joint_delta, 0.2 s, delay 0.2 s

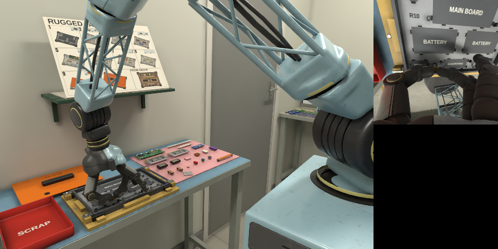R joints -51 45 -36 108 26 41 97, 634 212 44, -2 -16 -99, -8 -98 16, 4, tips 0 -16 158, 30 96 176, 0 12 160, -30 96 176. Torso joints 479. Base. Camera -9 570 461, 66 -71 -25, -73 -68 0

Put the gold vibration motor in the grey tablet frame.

R499502500499500498502496t500504497i500500500m500493497r500500500 B500500500
